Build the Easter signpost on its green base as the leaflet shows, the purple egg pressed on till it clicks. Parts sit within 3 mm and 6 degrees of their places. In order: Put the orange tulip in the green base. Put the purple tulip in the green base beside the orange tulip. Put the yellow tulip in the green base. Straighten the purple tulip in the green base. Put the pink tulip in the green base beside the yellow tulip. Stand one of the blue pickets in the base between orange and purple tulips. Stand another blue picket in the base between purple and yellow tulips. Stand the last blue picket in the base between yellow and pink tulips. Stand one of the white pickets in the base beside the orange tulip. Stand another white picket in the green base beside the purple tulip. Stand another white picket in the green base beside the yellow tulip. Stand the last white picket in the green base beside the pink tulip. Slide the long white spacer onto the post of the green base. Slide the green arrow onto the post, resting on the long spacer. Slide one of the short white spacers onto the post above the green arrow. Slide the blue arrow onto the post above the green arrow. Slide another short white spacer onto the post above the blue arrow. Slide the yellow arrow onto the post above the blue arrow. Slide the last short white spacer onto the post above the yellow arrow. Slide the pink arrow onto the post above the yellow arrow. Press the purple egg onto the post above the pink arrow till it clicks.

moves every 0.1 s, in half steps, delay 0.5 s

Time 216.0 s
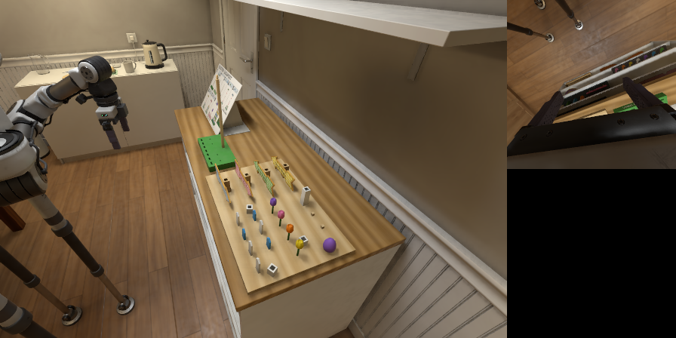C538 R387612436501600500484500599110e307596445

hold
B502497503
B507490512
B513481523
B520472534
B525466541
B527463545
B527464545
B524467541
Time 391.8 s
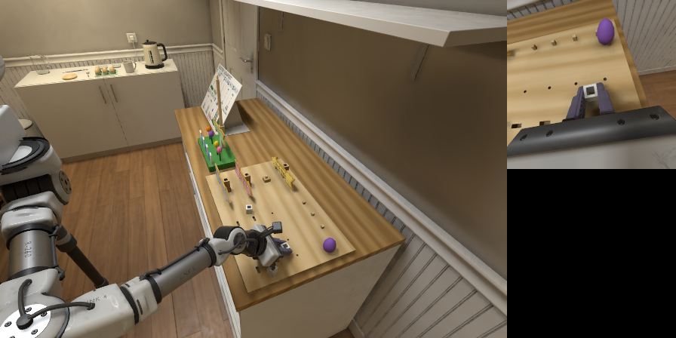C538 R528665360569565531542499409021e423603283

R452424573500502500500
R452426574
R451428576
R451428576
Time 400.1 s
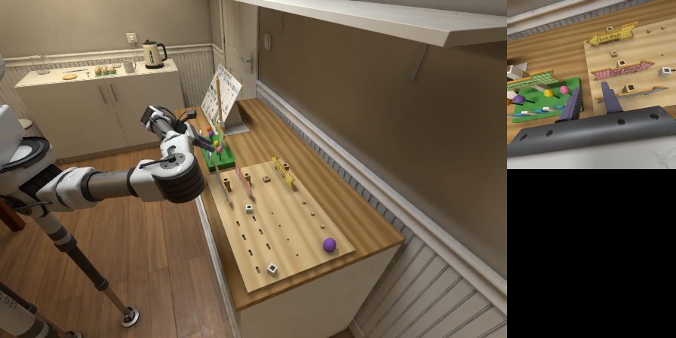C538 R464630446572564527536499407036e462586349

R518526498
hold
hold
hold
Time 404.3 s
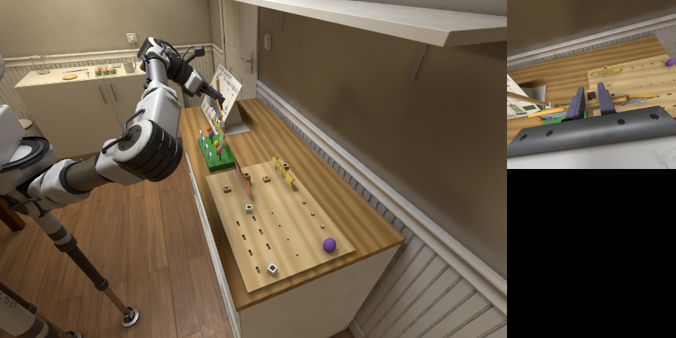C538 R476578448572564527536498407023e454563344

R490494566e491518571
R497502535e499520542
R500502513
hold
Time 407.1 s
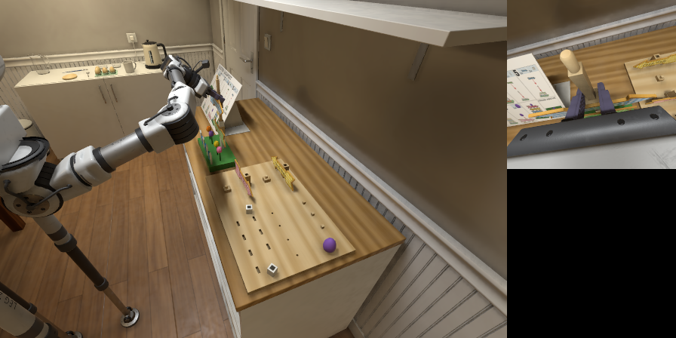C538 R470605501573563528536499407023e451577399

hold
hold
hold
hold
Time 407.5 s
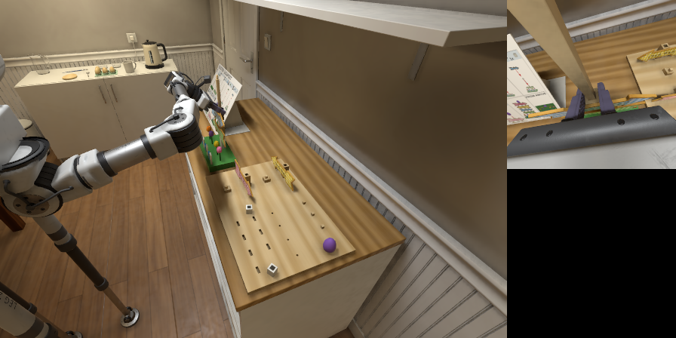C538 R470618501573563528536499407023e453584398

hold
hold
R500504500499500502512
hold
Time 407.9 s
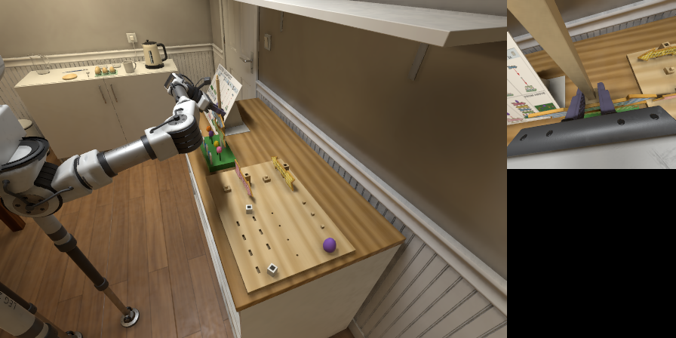C538 R470618501573563528536499407023e453585398

hold
hold
hold
R491486495
R478466490
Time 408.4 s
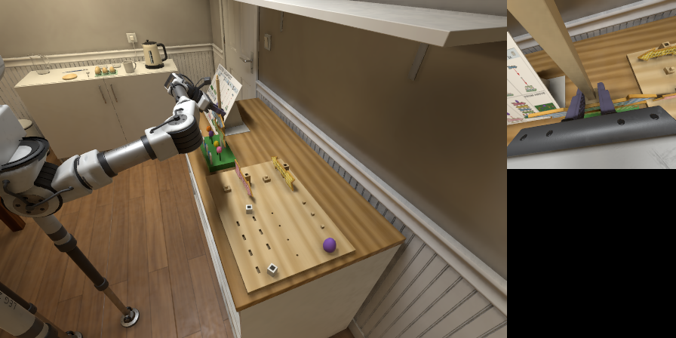C538 R470618501573563528536499407026e453585398

R463444483
R453434478
R450432460498502499500
R453434440498506499500
R479468419500508500500e514474452
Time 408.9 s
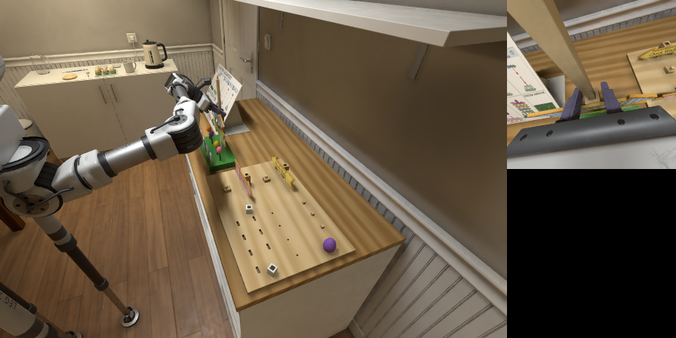C538 R470618501572563528536499407035e453585398

R509512406500510500500e527496431
R534548400500512500500e534516419
R540560402500512500500e528512417
R542562402500512500500e520494410
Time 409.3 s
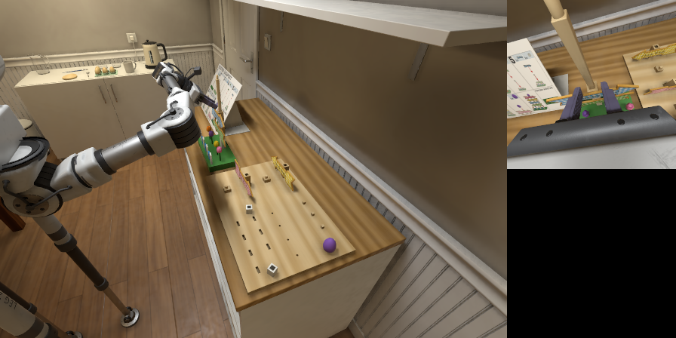C538 R461606496572563527536499407035e452579397

R543560403497512501500e517498411
R543560403497512501500e517516413
R542560407499512502500e514526414
R543562405500512500500e509524410
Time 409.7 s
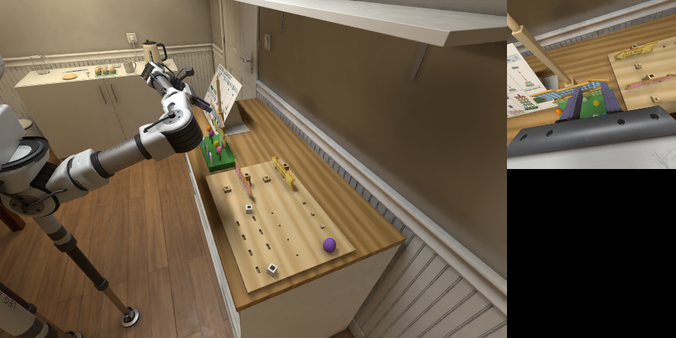C538 R460606479574563523530499405035e457577385

R543558405500512500500
R541560404499512502500
R540558406499512502500
R542558407500512500500
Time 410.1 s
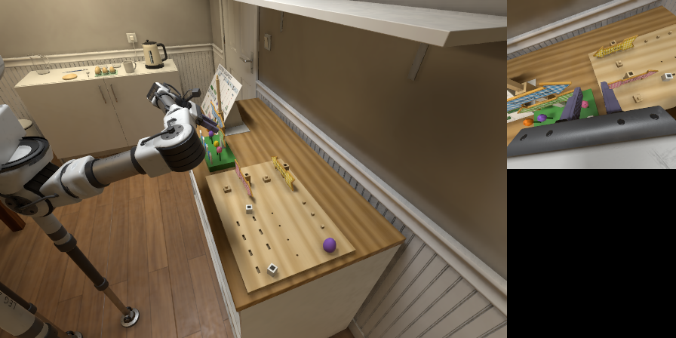C538 R468618460576563517523499403035e460578367

R542558407500512500500
R543560405500510500500
R542560407500510500500e474516413
R542558407500512500500e472516421
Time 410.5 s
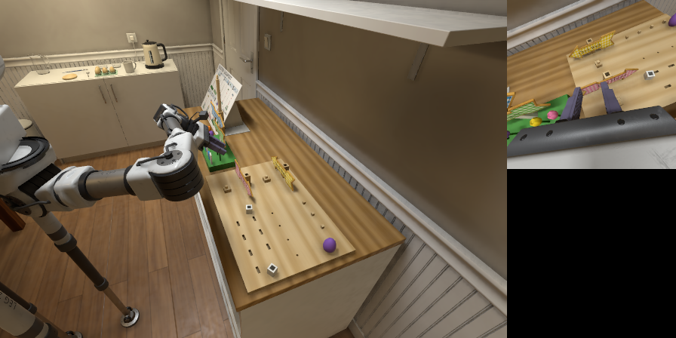C538 R477630440577563511515499401035e461583349

R540554412500512500500
R533546427500508500500
R525534445500506500500
R512518470
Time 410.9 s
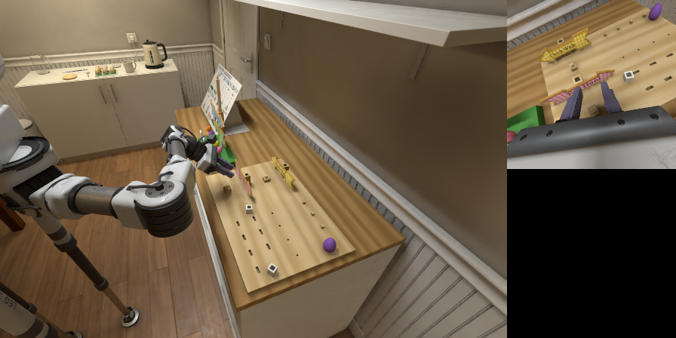C538 R485642421577564505507499400035e459589331

R504506489
hold
R500500500
hold
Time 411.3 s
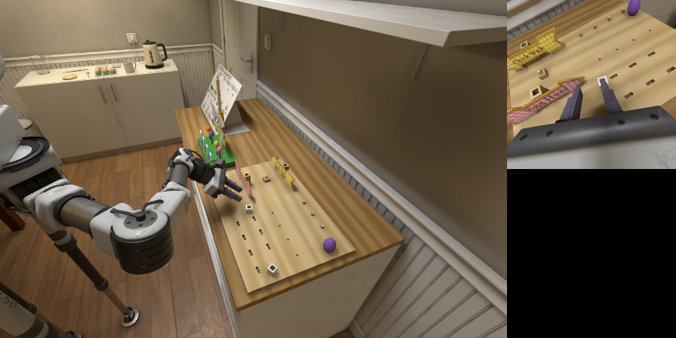C538 R492653404577564500500499400035e453593316

R504506499
R513516498500494500500
R520528498500490500500
R524534498500492500500
R525534500500494500500
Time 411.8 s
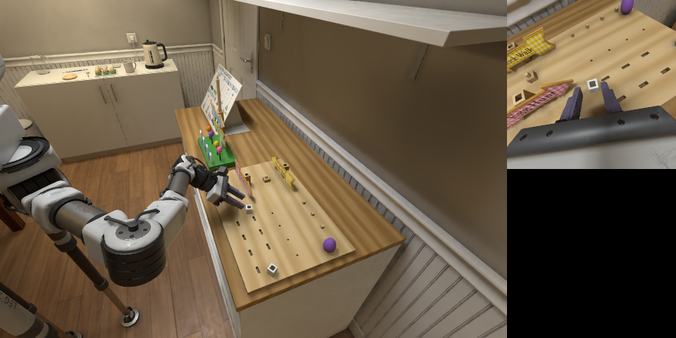C538 R494655400577564499499499400035e451594313

R525530502
R519524500
hold
hold
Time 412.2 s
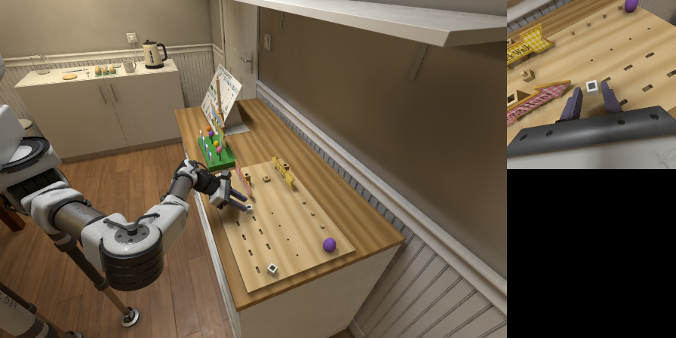C538 R497659399577564502503499400035e450595312

hold
R500500500500500500465
hold
hold
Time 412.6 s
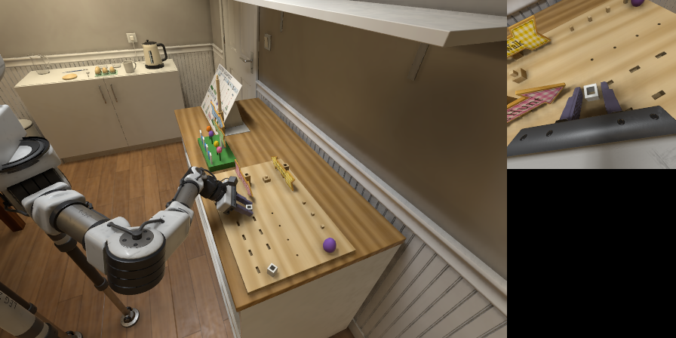C538 R501664399577564503505499400035e450598312

hold
hold
hold
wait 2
R500476500
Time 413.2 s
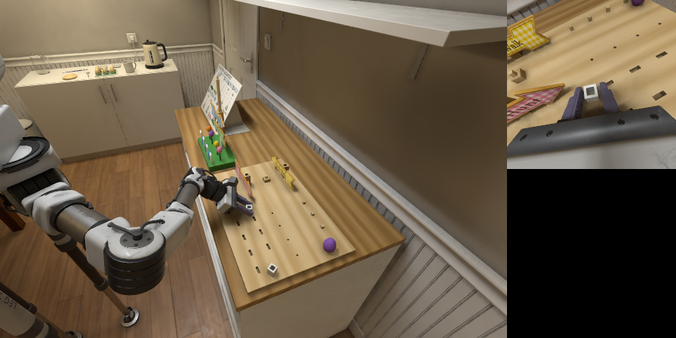C538 R501664399577564503505499400024e450598312

R500450500
R499424502
R498414506
R493400515500498500500
R489394521500496500500
R483390532498494499500e495434515
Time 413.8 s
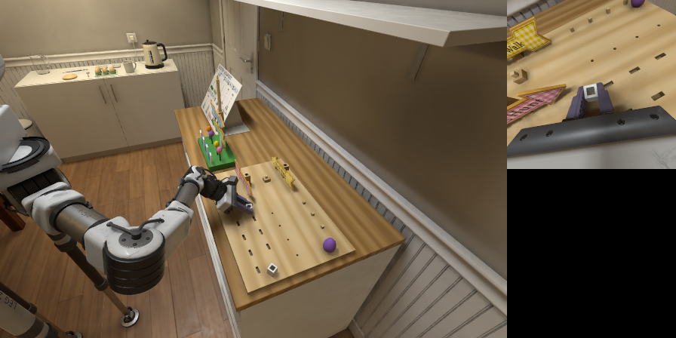C538 R501662399577564503505499400021e450597312

R480394542498494499500e499436523
R474398552500492500500e502442532
R473402556500492500500e503450535
R468406563501490498500e513474542
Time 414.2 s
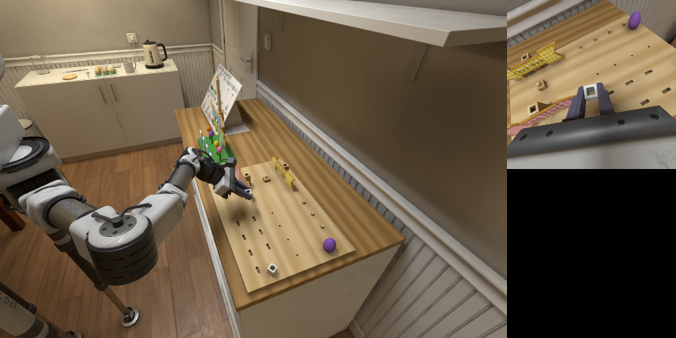C538 R500644401577564504506499400021e449588311

R466412569501488498500e522496548
R465418573500488500500
R464420576500488500500
R460422580500488500500e517476569
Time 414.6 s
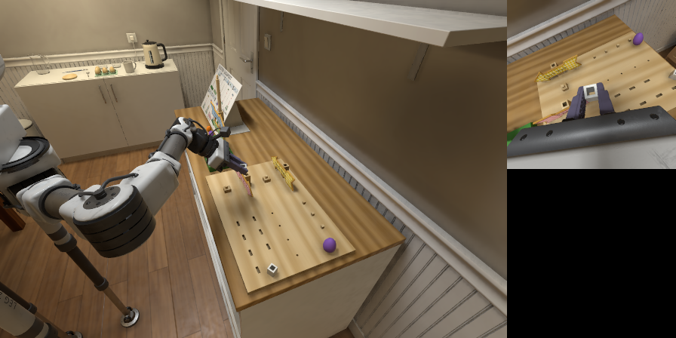C538 R496623410577564507510499401021e448575315

R458424581501488498500e521492575
R460428581500488500500e517490580
R461430584500488500500e507474580
R462434588500488500500e497462583
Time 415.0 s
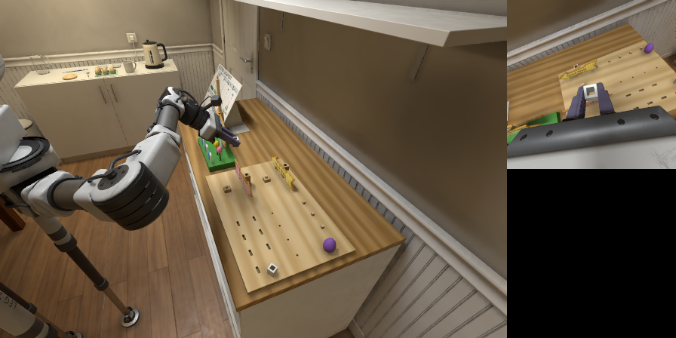C538 R489605424576564513518499402021e452571324

R462436593501488498500
R465442598501490498500e498484599
R466450600501492498500e500500608
R470462602500492500500
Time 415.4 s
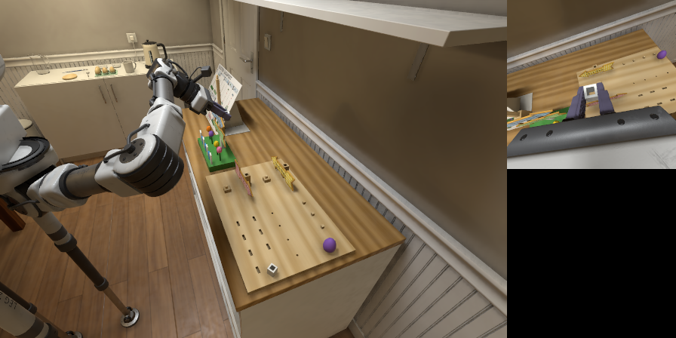C538 R481590440575564519526499403021e455568339

R475472599
R481482582
R488490561503498499500
R495498532
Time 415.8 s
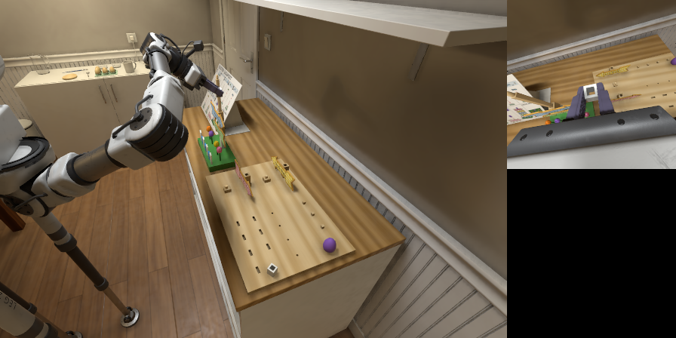C538 R474577459573563525533499406021e455561357

hold
hold
hold
R501500523
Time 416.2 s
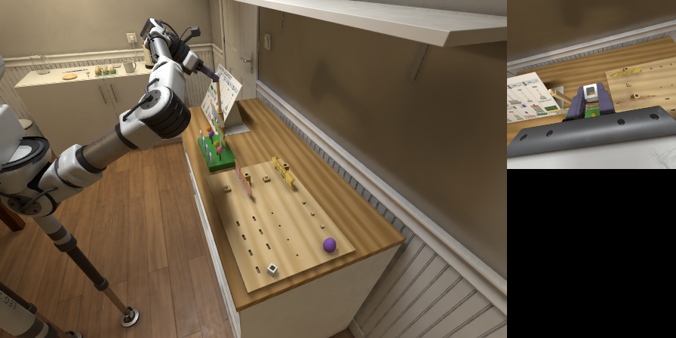C538 R469572477573563526535498406021e452560377

R499500548
R497502573
R498502582
R498508575e479526575
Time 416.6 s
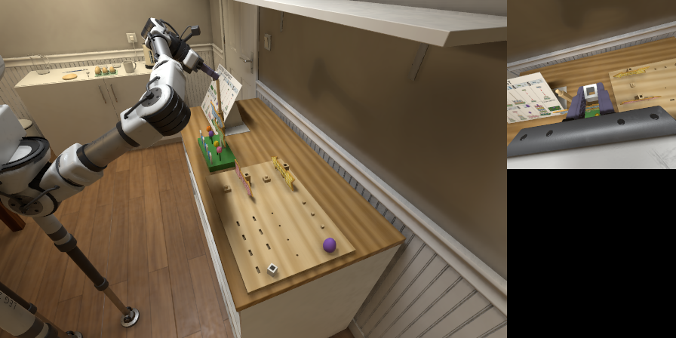C538 R469572480573563527536499407021e451560381

R498516563
R498526537
R501532515
R502540501
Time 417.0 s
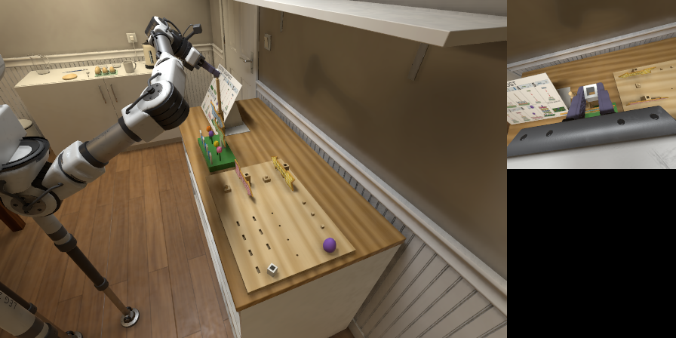C538 R469572490573563527536499407021e449561388

R501548498
R501568498
R502590501
R502602501
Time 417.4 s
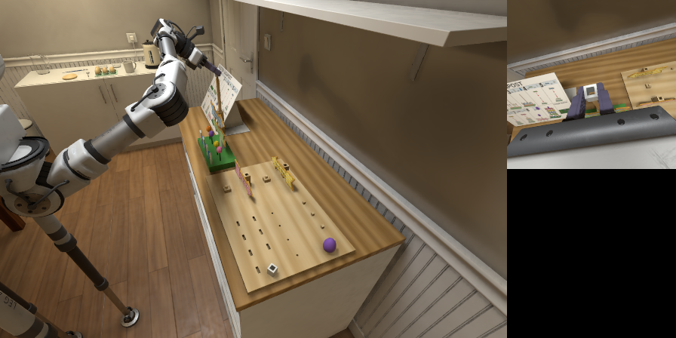C538 R468576501573563527536499407021e445565400

R500606500e515534492
R501598498e511522493
R501582498
R500558500
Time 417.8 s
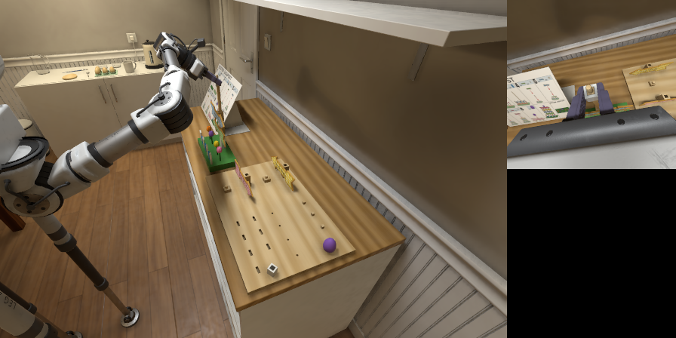C538 R468587501573563528536499407021e448570400

R500540500499500502500
R500518500
hold
hold
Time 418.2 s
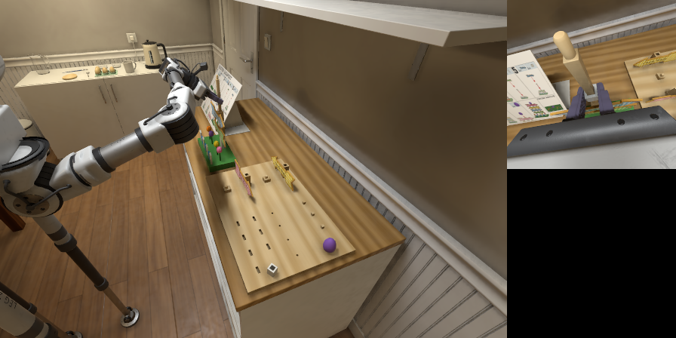C538 R468606501573562528536499407021e451577398

hold
hold
hold
hold
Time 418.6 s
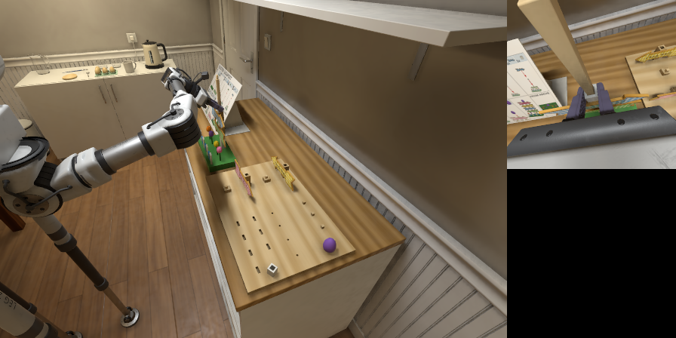C538 R468613501573563528536499407021e452581398

hold
hold
hold
hold
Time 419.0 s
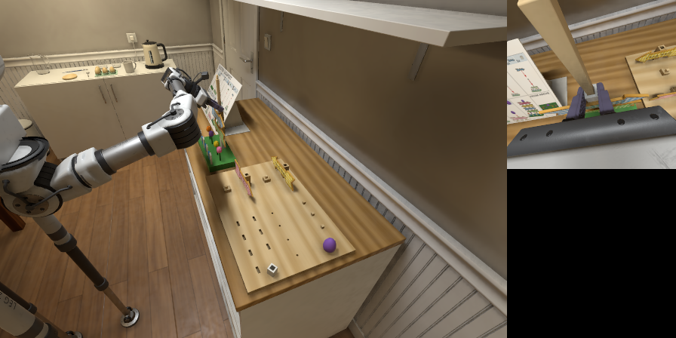C538 R468613501573563528536499407021e452581398

hold
R500504500500500500512
hold
hold
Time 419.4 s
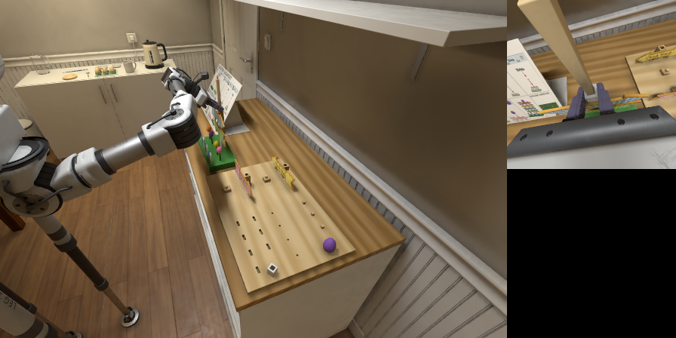C538 R468613501573563528536499407021e452581398

hold
R500496500
R489482494
R476466490
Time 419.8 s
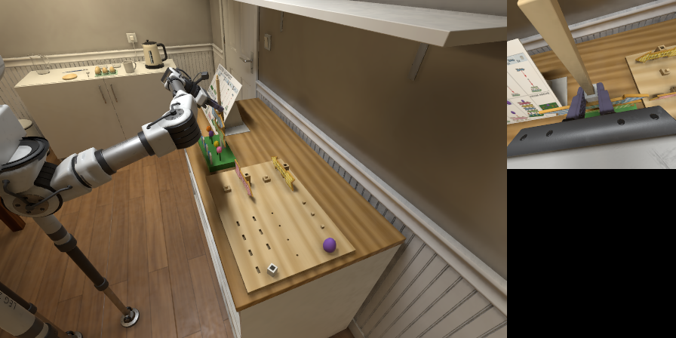C538 R468613501573562528536499407021e452581398

R462446481
R456434473
R463440447
R479458419
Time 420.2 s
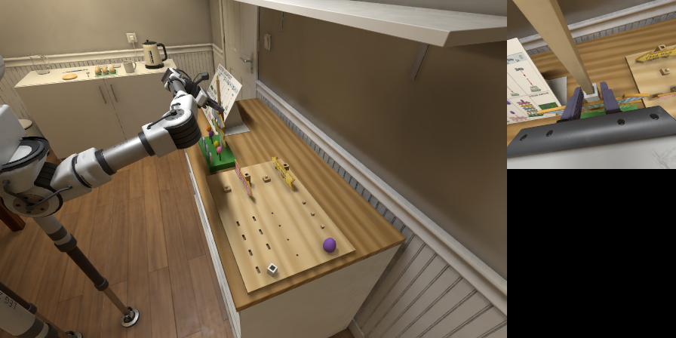C538 R468613501573563528536499407033e452581398

R514490403497500501500e529486415
R547518404
R574536413
R584540421500502500503
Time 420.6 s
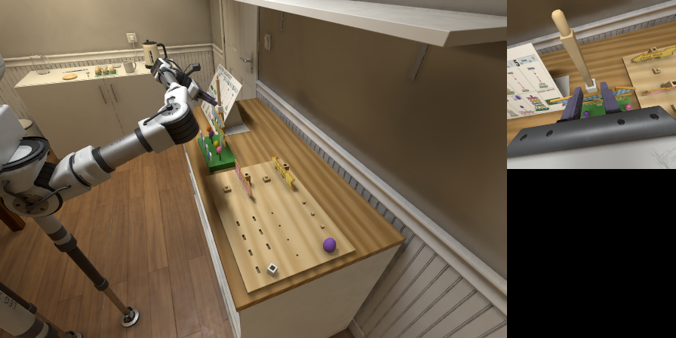C538 R461602496573563528536499407033e452576397

R590538427
R593538430
R596538433e510526408
R598540436
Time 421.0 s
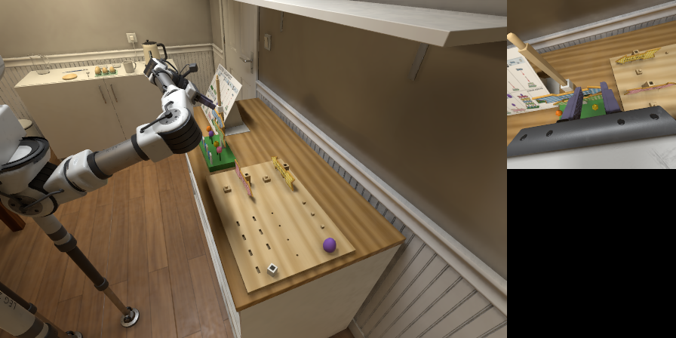C538 R464601478572563528537499407033e456574382

R598542442
R598548449499500502500
R597556457
R597562463
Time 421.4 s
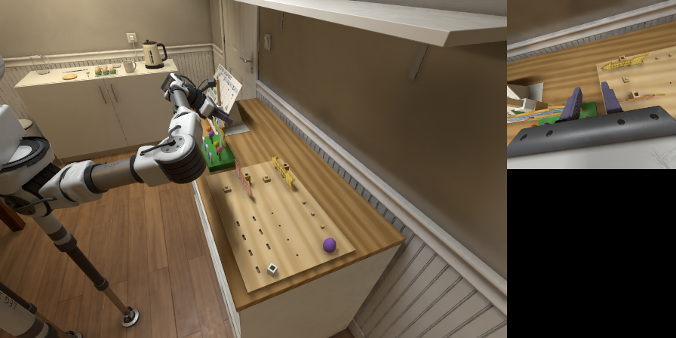C538 R482609463573563527536499407036e461580362

R595570475
R592574483
R586580495e504542508
R579582504e505540516
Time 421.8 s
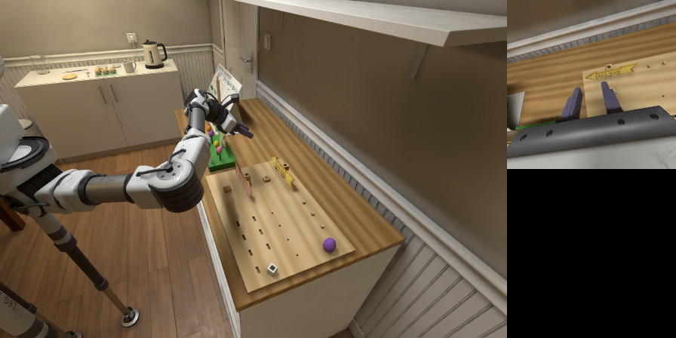C538 R502618452572564527536498407036e462587347

R561572512
R545556511
R524528510
R509512503
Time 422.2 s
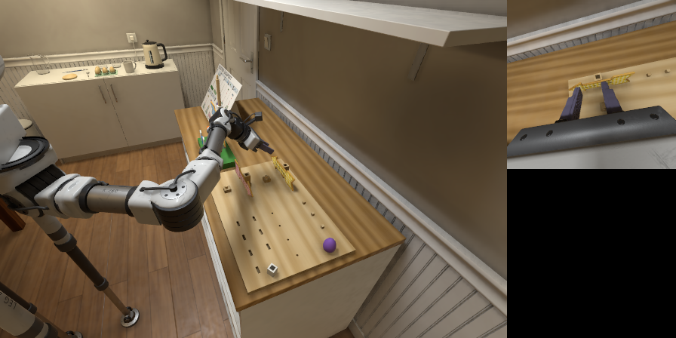C538 R521633446572564526536498407036e462596342

R499502502
R497500501502500501500
hold
R504504501
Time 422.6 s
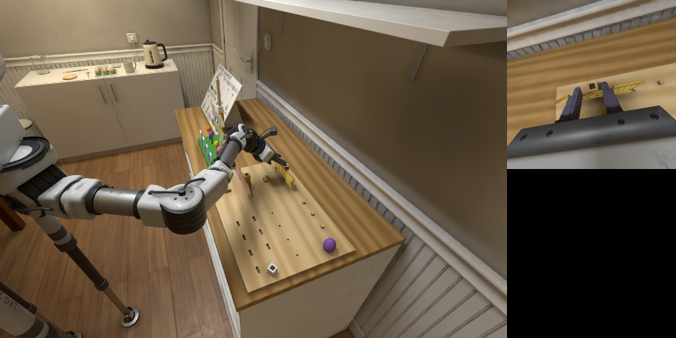C538 R533646448572564526536498407036e463603346

R513514506
R520526509
R523532512
R524530510
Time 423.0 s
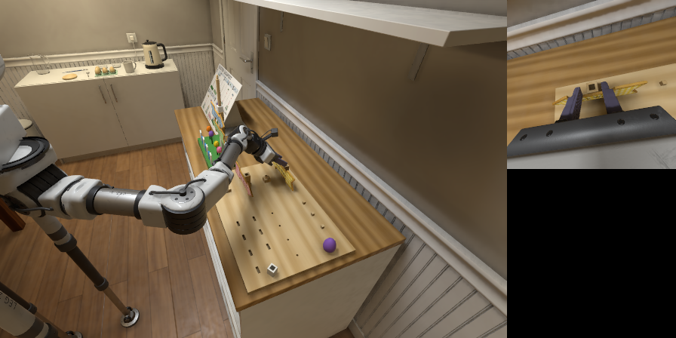C538 R533646448572564527536498407036e463604347

R520528509
R515522505
R508512503
hold
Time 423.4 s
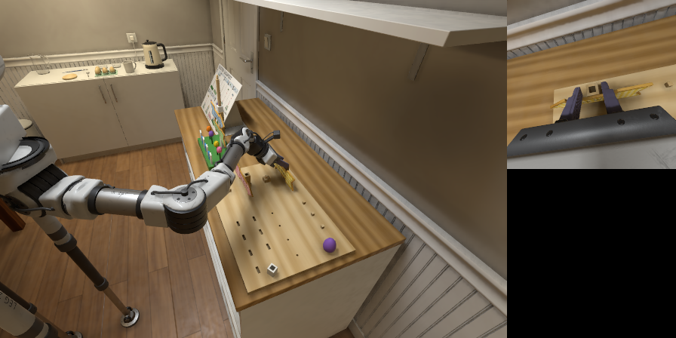C538 R535650449572564527536499407036e463606348

R500500500
R500500500500502500464
hold
hold
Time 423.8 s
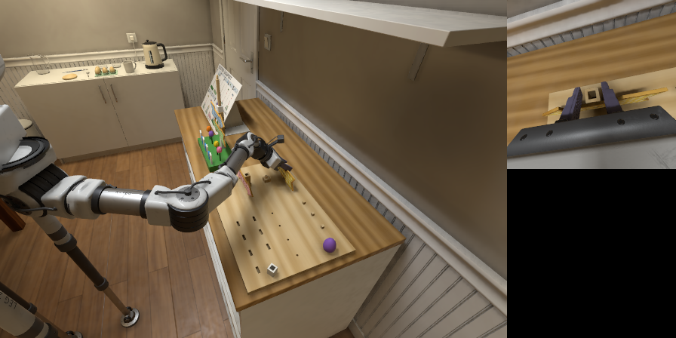C538 R539655451572564527536499407036e463609352

hold
hold
hold
hold
hold
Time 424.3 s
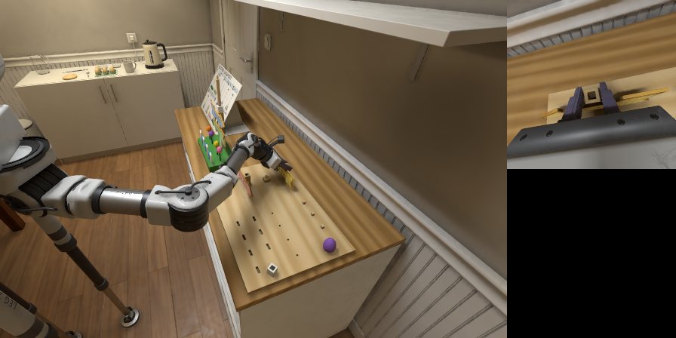C538 R539655451572564526535499407024e463609352

R500476500
R499450502
R490428503
R478420507
R460414512
R448410516e499444497
R437410519
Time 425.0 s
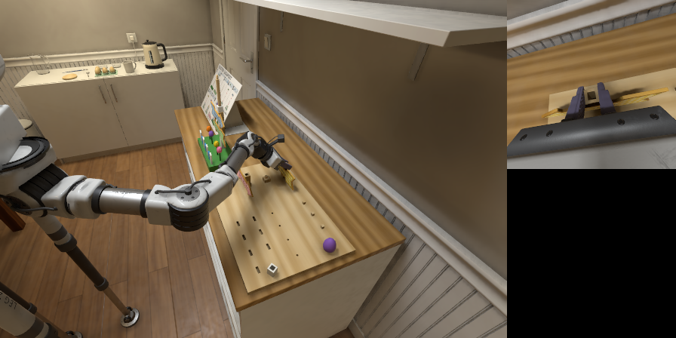C538 R539652451572564526535499406023e463609352

R433412522
R428418524500498500500
R428418524
R427420524
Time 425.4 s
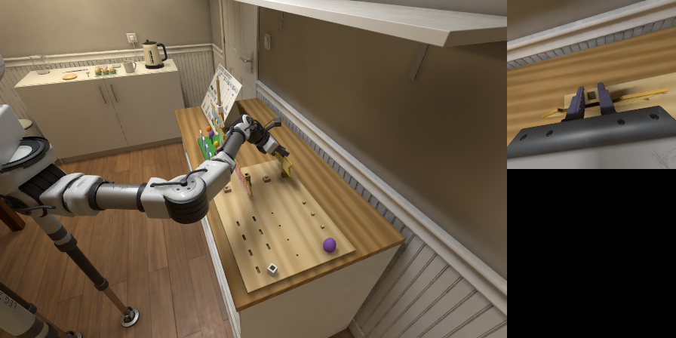C538 R534636453572564526535499406023e463601351

R424420525
R424422525e490446530
R424422525e487444532
R426420526
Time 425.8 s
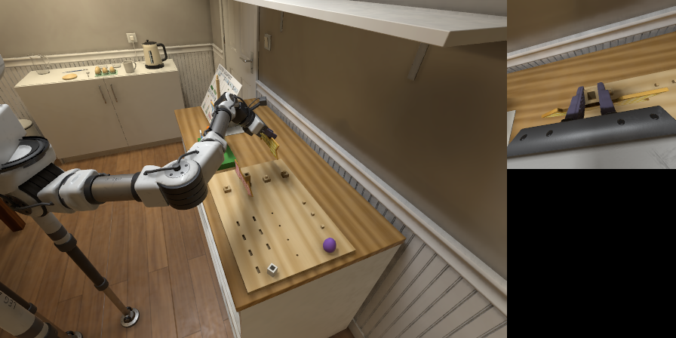C538 R520619457572564527536499407023e463590352

R427422524
R426422526498500499500
R425422528
R425422529
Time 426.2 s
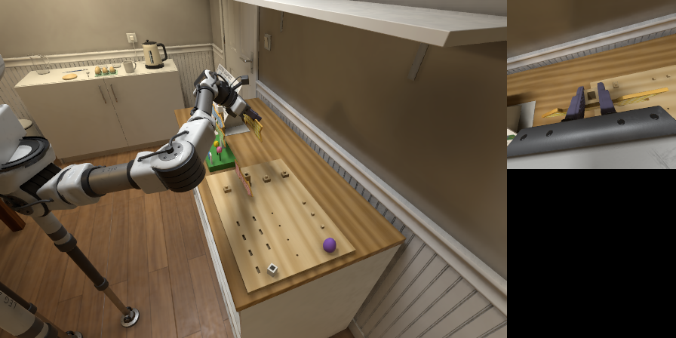C538 R505603463572564527536499407023e462581356

R426424532
R431428536e470452551
R436434540e472466558
R451450538e482492559
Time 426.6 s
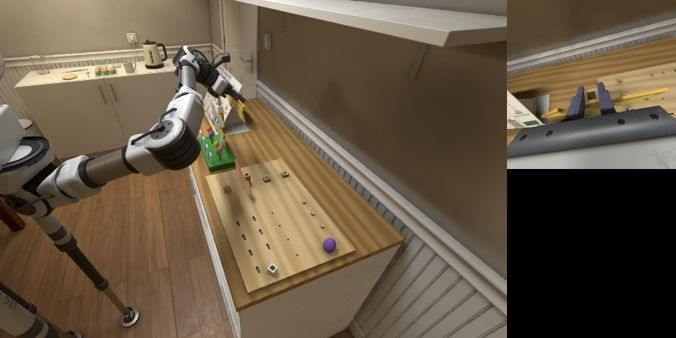C538 R490587468572564527536499407023e459571363

R469470536e489504551
R489490521
R495496509
hold
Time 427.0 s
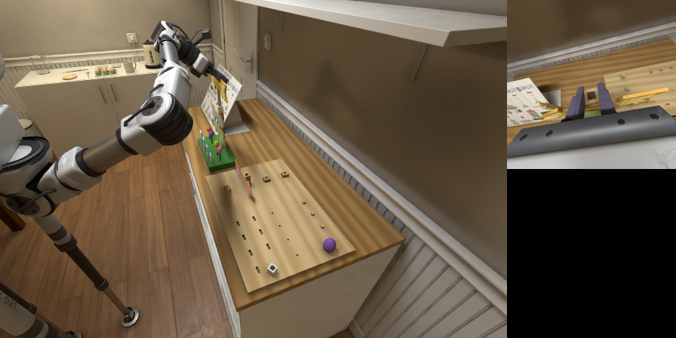C538 R476572475572564527536499407023e454562373

hold
hold
hold
R499500521
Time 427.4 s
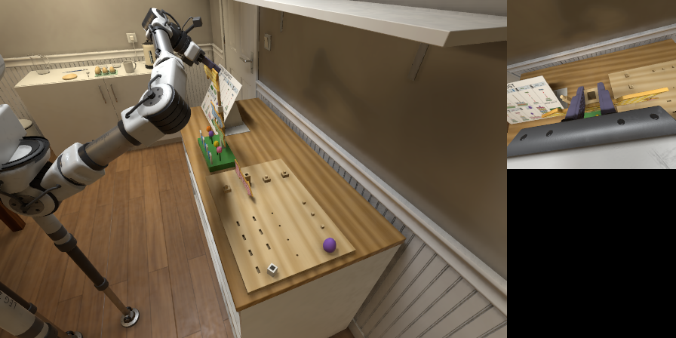C538 R470566481572564527535499407023e451561383

R500500544
R498502569
R497502577
R497504577
R498510569
R498522544
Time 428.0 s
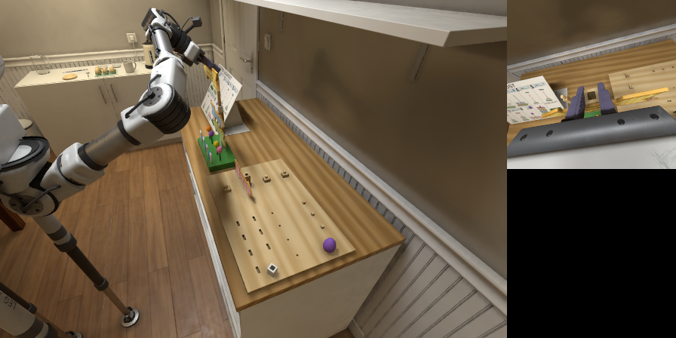C538 R470566481572564527535499407023e450561384

R499530516
R500534500
R501538498e511512493
R500550500e512514489
